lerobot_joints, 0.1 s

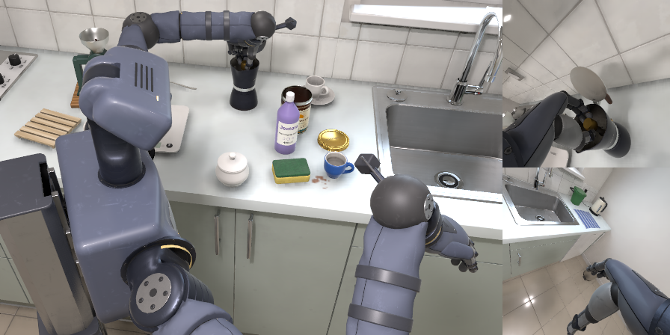R joints 119 71 -74 113 -89 98 -139, 449 -328 309, 0 0 -100, 100 0 0, 96, tips 15 -12 123, 21 106 124, 4 106 125, -13 107 122, -28 104 102. L joints 121 67 -118 89 61 -106 107, 505 563 149, 0 10 -99, 8 -99 -10, 17, tips 15 -30 124, 24 -63 126, 7 -62 126, -10 -43 56, -22 -42 51. Torso joints 667. Base. Camera 4 -655 948, 30 67 -68, 93 -37 3
{"right_j1.pos": 118.8, "right_j2.pos": 71.1, "right_j3.pos": -74.4, "right_j4.pos": 112.8, "right_j5.pos": -89.4, "right_j6.pos": 98.2, "right_j7.pos": -138.6, "right_grip.pos": 100, "right_thumb_x.pos": 14.9, "right_thumb_y.pos": -12.0, "right_thumb_z.pos": 123.1, "right_index_x.pos": 21.1, "right_index_y.pos": 105.6, "right_index_z.pos": 124.2, "right_middle_x.pos": 3.9, "right_middle_y.pos": 106.3, "right_middle_z.pos": 125.3, "right_ring_x.pos": -12.6, "right_ring_y.pos": 106.7, "right_ring_z.pos": 121.6, "right_little_x.pos": -28.1, "right_little_y.pos": 104.4, "right_little_z.pos": 102.2, "left_j1.pos": 121.1, "left_j2.pos": 66.9, "left_j3.pos": -118.4, "left_j4.pos": 89.0, "left_j5.pos": 61.0, "left_j6.pos": -106.2, "left_j7.pos": 107.3, "left_grip.pos": 18, "left_thumb_x.pos": 15.1, "left_thumb_y.pos": -29.9, "left_thumb_z.pos": 124.5, "left_index_x.pos": 23.8, "left_index_y.pos": -62.7, "left_index_z.pos": 125.7, "left_middle_x.pos": 6.5, "left_middle_y.pos": -62.1, "left_middle_z.pos": 125.5, "left_ring_x.pos": -9.8, "left_ring_y.pos": -42.8, "left_ring_z.pos": 55.7, "left_little_x.pos": -22.0, "left_little_y.pos": -42.1, "left_little_z.pos": 50.6, "t1.pos": 666.8, "forward.pos": 0.0, "left.pos": 0.0, "turn_left.pos": 0.0}

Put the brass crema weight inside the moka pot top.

{"right_j1.pos": 118.8, "right_j2.pos": 71.1, "right_j3.pos": -74.4, "right_j4.pos": 112.8, "right_j5.pos": -89.4, "right_j6.pos": 98.2, "right_j7.pos": -138.6, "right_grip.pos": 100, "right_thumb_x.pos": 14.9, "right_thumb_y.pos": -12.0, "right_thumb_z.pos": 123.1, "right_index_x.pos": 21.1, "right_index_y.pos": 105.6, "right_index_z.pos": 124.3, "right_middle_x.pos": 3.9, "right_middle_y.pos": 106.3, "right_middle_z.pos": 125.3, "right_ring_x.pos": -12.6, "right_ring_y.pos": 106.7, "right_ring_z.pos": 121.6, "right_little_x.pos": -28.2, "right_little_y.pos": 104.3, "right_little_z.pos": 102.2, "left_j1.pos": 120.7, "left_j2.pos": 66.9, "left_j3.pos": -118.5, "left_j4.pos": 89.0, "left_j5.pos": 60.9, "left_j6.pos": -105.9, "left_j7.pos": 107.6, "left_grip.pos": 3, "left_thumb_x.pos": 16.6, "left_thumb_y.pos": -43.0, "left_thumb_z.pos": 120.9, "left_index_x.pos": 22.9, "left_index_y.pos": -56.3, "left_index_z.pos": 123.8, "left_middle_x.pos": 6.3, "left_middle_y.pos": -57.6, "left_middle_z.pos": 123.4, "left_ring_x.pos": -9.9, "left_ring_y.pos": -43.0, "left_ring_z.pos": 55.7, "left_little_x.pos": -21.6, "left_little_y.pos": -42.1, "left_little_z.pos": 50.5, "t1.pos": 666.8, "forward.pos": 0.0, "left.pos": 0.0, "turn_left.pos": 0.0}
